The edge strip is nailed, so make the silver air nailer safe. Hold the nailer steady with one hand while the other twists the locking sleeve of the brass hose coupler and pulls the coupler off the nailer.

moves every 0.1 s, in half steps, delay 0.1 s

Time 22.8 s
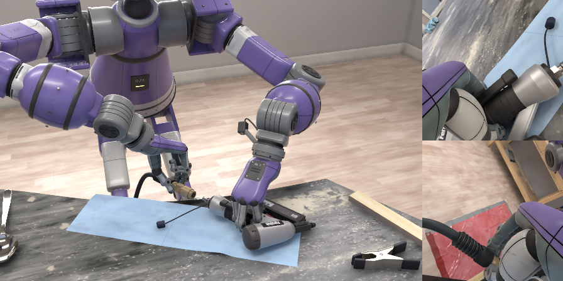C529 R477650470520596479574499568012t511533623i522557626m510561624r490542558e385572465 L518653438508600494556500583013t515468624i521439626m509440626r490457556e556617528

R500500500501500502500
hold
hold
hold
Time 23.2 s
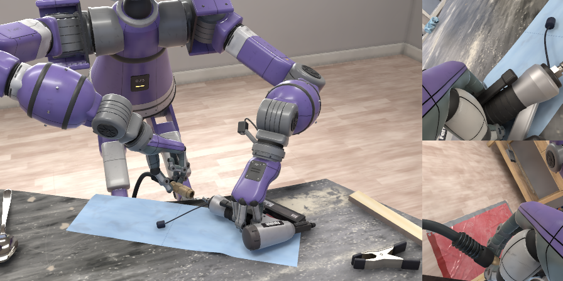C529 R477650470520596479574500567011t510533623i522557626m510561624r490543556e385572465 L518653438508600495556500583013t515468624i521439626m509440626r490457556e556617528

hold
hold
hold
hold
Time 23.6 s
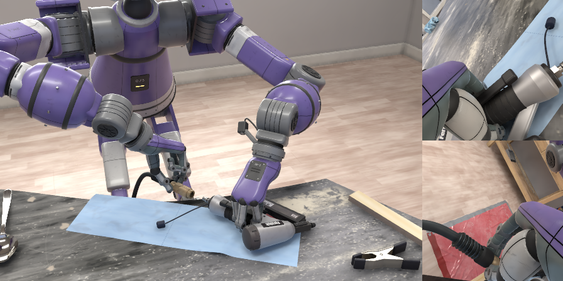C529 R477650470520596479574500568011t510533623i522557626m510561624r490543556e385572465 L518653438508600495556500583013t515468624i521439626m509440626r490457556e556617528

hold
hold
hold
hold
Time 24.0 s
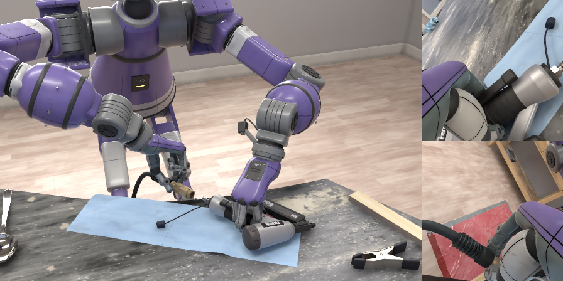C529 R477650470520596479574500568011t509533623i522557626m510561624r490543556e385572465 L518653438508600495556500583013t515468624i521440626m509440626r490457556e556617528

hold
hold
hold
hold
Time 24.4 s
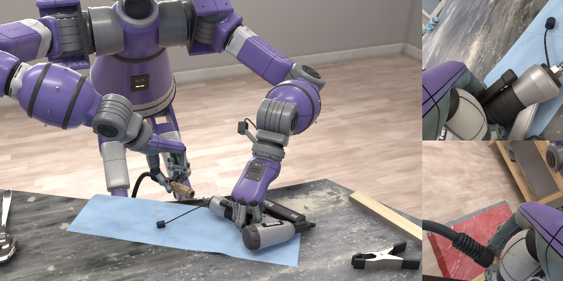C529 R477650470520596479574500568011t509533623i522557626m510561624r490543556e385572465 L518653438508600495556500583013t515468624i521439626m509440626r490457556e556617528

hold
hold
hold
hold
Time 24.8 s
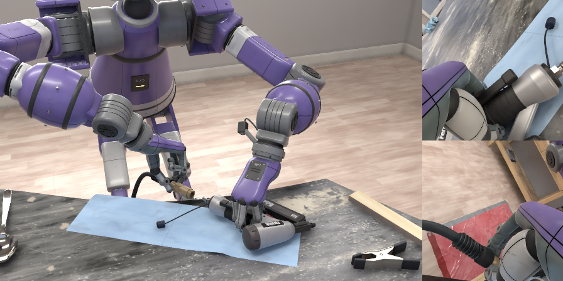C529 R477650470520596479574500568011t509533623i522557626m510561624r490543556e385572465 L518653438508600495556500583013t515468624i521439626m509440626r490457556e556617528

hold
hold
hold
hold
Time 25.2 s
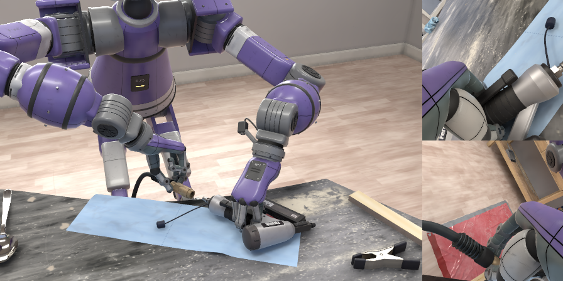C529 R477650470520596479574500567011t509533623i522557626m510561624r490543556e385572465 L518653438508600495556500583013t515468624i521439626m509440626r490457556e556617528

hold
hold
hold
hold
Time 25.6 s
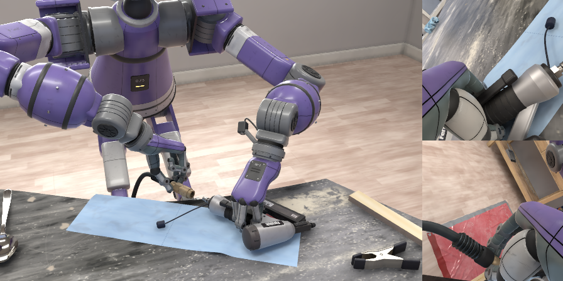C529 R477650470520596479574500568011t509533623i522557626m510561624r490543556e385572465 L518653438508600495556500583013t515468624i521439626m509440626r490457556e556617528

hold
hold
hold
hold
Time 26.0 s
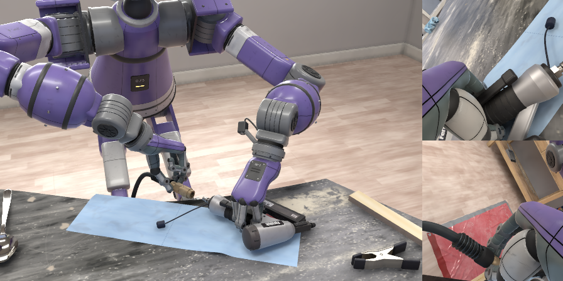C529 R477650470520596479574500567011t509533623i522557626m510561624r490543556e385572465 L518653438508600495556500583013t515468624i521439626m509440626r490457556e556617528

hold
hold
hold
Rt510537481i497477488r500501500
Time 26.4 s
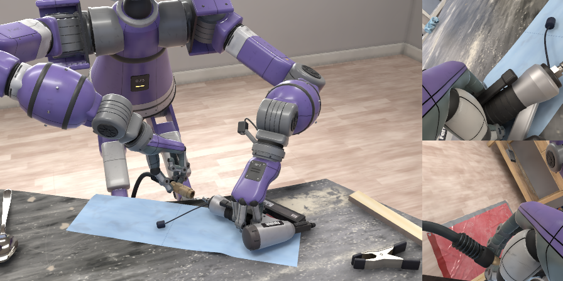C529 R477650470520596479574500568011t509533623i522557626m510561624r490543556e385572465 L518653438508600495556500583013t515468624i521439626m509440626r490457556e556617528

hold
hold
hold
hold
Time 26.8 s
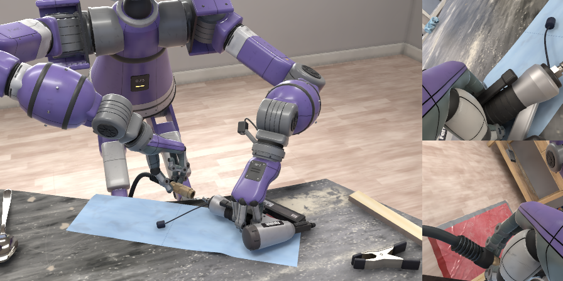C529 R477650470520596479574500568011t508533623i524556625m511561624r490543556e385572465 L518653438508600495556500583013t515468624i521439626m509440626r490457556e556617528

hold
Rt513538481i494477488
hold
hold
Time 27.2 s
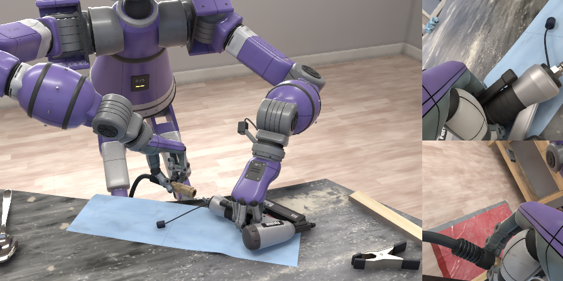C529 R477650470520596479574500568011t506533623i525557625m510561624r490543556e385572465 L518653438508600495556500583013t515468624i521439626m509440626r490457556e556617528

Rt515538481
hold
hold
R495492498 Li499524491
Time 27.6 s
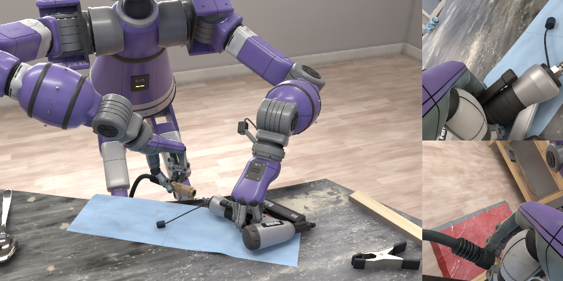C529 R477650470520596479574500567011t507533623i525557625m510561624r490543556e385572465 L518653438508600495556500583013t515468624i521439626m509440626r490457556e556617528

R486482492t516538481i494476488m495483492 Lt503473489i500516494m497512493r500501502
R475474480502504499500 Lt501497498i501497499m498496498r500501504
R464472467502510499500 Lt500513501i502486500m499486500r500502509
R452478448506518498500i494474487m497482491 Lt501516501i502484500m499484500r500502507
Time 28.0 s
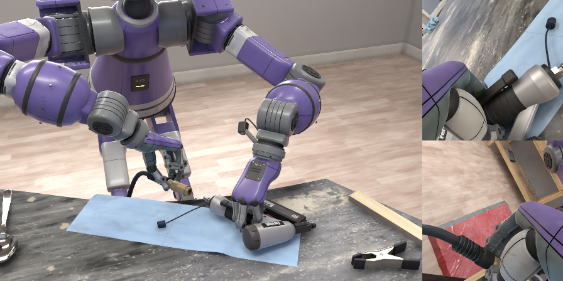C529 R473647467520596479575499566012t510532623i525558626m507561624r490543556e379571467 L519653438508600495555500583016t515468623i522437625m509437626r490458557e556617528

R446486437507524497500 Lt500517501i502485500m498486499r499501505
R442494428509528496500 Lt500507500i501493499m498491498r499500505
R442498428508526499500 Li500499500m497494499r499500505
R446504433508524499500 Li500503500r500500505
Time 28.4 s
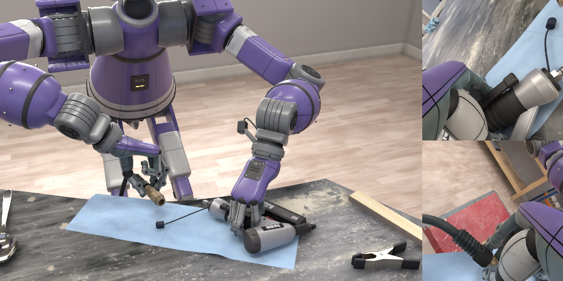C529 R462644454519596481585494552013t513531624i524559626m504559623r490543556e368575471 L518653438508600494556500583044t514481624i524421625m507422624r490460565e556616528

R454510443506520498500t508540480i495472486 Lt501504500m497498500
R465522455504514499500 L502502499t501505501
R475532469t506540480 L502500499t502505501m498500501
R484532481 Lt502499500i500502500m500499501r500500498
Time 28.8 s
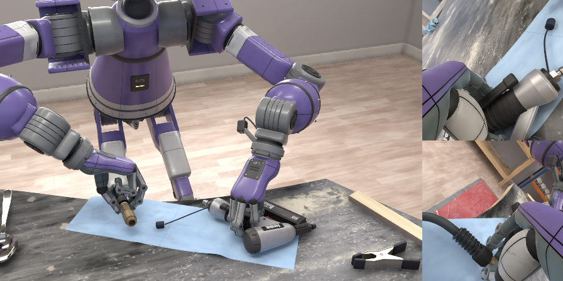C529 R453647444518597482591491542013t513531624i524559626m504559623r490543556e364579473 L518652438508599494556500583044t514481624i524424625m506421624r490460569e556616528

R491526488 L503498501t502492499i500504499m501502500r500500497
R496518495 Lt502488498i499506499m501505499
R499510498 L500498500t501492499i499504500r500500497
R500504500t506540480i495472485 L500498500t499507501i500496501m500502501r501500500
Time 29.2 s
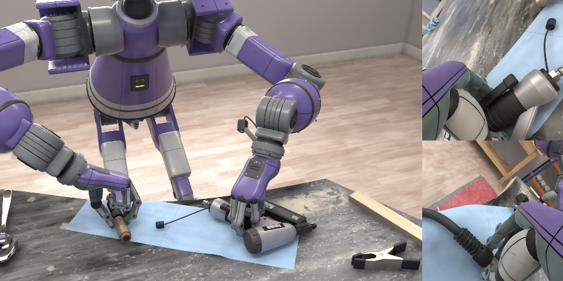C529 R452652441517597482591491541013t513531624i523559626m504559623r490543556e364582473 L518652438508600494556500583033t516474623i523428625m507423624r490460566e556616528

Lt499511502r500500501
Lt499511501r500500501
Rt505540480 Lt500504500
Lm499500501
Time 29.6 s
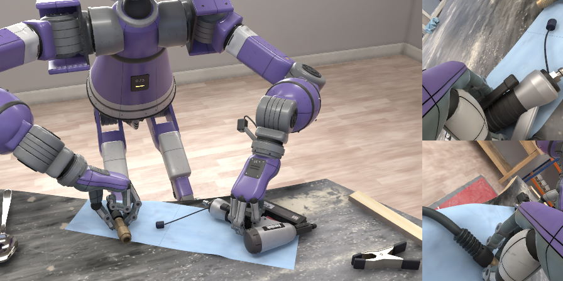C529 R452653441517597482591491541013t512531624i523558626m504559623r490543556e364582473 L518652438508599494556500583042t514482625i523424626m507424625r490460566e556616527

R500502500t502524492i497484494m501491496 Lm499499501
Rt501502500i500499500m500499500
Rt501499500i500501500m500501500 Lt501503500
Rt501499500i500502500m499501500
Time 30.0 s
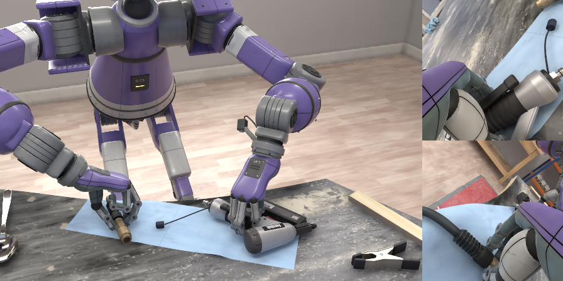C529 R452653441517597482591491541016t511529624i523559626m504559623r490543556e364582473 L518652438508599494556500583042t514481624i524424626m506424626r490460566e556616527

Rt500499499i500502499m500502499 Lm500500499
Rt500498499i500502499m500503500
Rt501494499i500510499m501510501r500498503 Lt502503501
Rt502492500i500511500m501514502r500499505 Lt502504501
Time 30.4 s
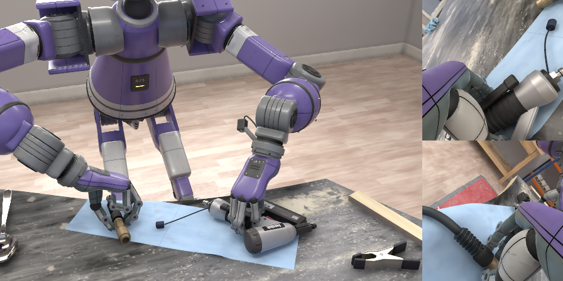C529 R452653441517597482591492541021t512527624i523562626m504562623r490543556e364582473 L518652438508600494556500583042t514482624i524424626m506424625r490460566e556616527

Rt502495501m502510502r500499505
Rt502498501m502504501r500499506
R500496500m501498501r500499505 L500498500t502504500
R499490503t501501500m501498500r500499504 L500490500m499499500
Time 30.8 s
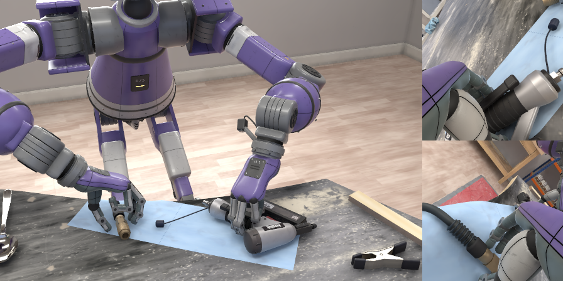C529 R452653441517597482591492541037t514521624i523572626m506574625r490541563e364582473 L518652438508600495556500583043t515482625i524424626m506424625r490460566e556616527

R497480503r500499502 L500476500
R495468504r500499501 L500458500
R490454506e484472513 L498446501t501501500
R483444511 L496442506t499498500m501500500
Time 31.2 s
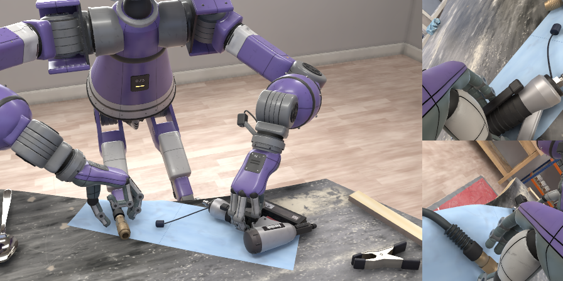C529 R451648442517597482591492541036t515521624i523572626m506572625r490540566e362578474 L518646438508599494556500583046t516485625i524424626m505423625r490460566e556613526

R474438516 L491436516
R467432521 L488432530t499498500e517468506
R464430523 L485428544
R464432525 L485432551
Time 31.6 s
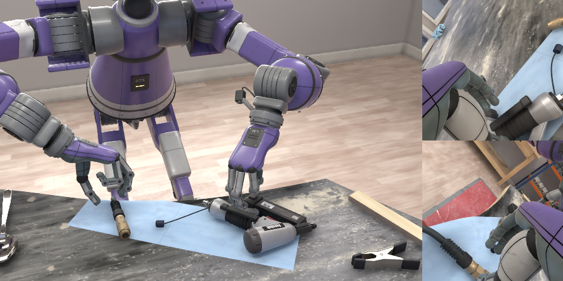C529 R445635446517597482591491541036t515521624i523572626m507572625r490540566e355574481 L516632443508599494555500583044t515483625i524424626m506423625r490460566e560607527

R469442521 L486442546
R478456515 L490456534
R486474508e485510512 L495474521
Re491512505 L499488509
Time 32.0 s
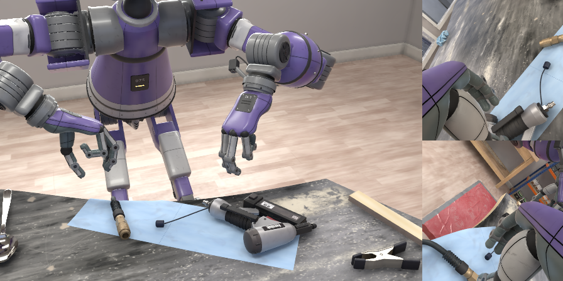C529 R440624450517597482591491542036t515521624i523572626m507572625r490540566e350573486 L514622451508599494555500583044t515483625i524424626m506423625r490460566e562603529

hold
hold
hold
hold
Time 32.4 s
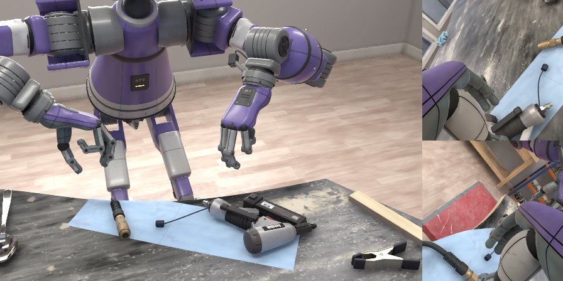C529 R439623450517597482591491541036t515521624i523572626m507572625r490540566e350574486 L514621452508600494555500583044t515483625i524424626m506423625r490460566e562603529

R500500500
hold
hold
hold
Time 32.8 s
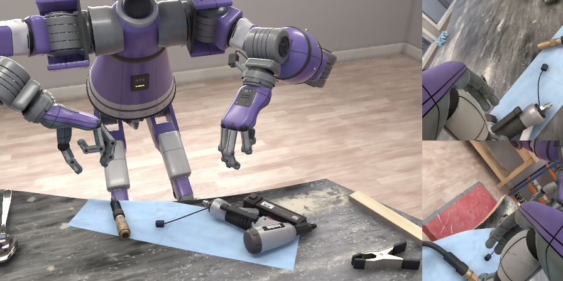C529 R439623450517597482591491541036t515521624i523572626m507572625r490540566e350574486 L514621452508600495556500583044t515483625i524424626m506423625r490460566e562603529

hold
hold
hold
hold
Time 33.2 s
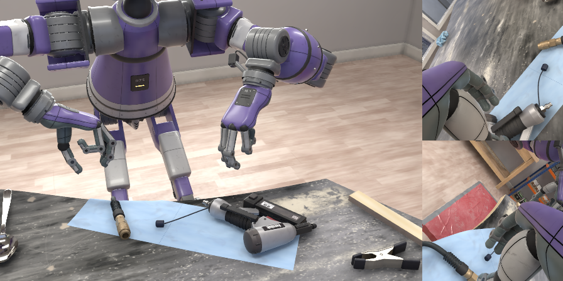C529 R439623450517597482591491541036t515521624i523572626m507572625r490540566e350574486 L514621452508600495556500583044t515483625i524424626m506423625r490460566e562603529

done
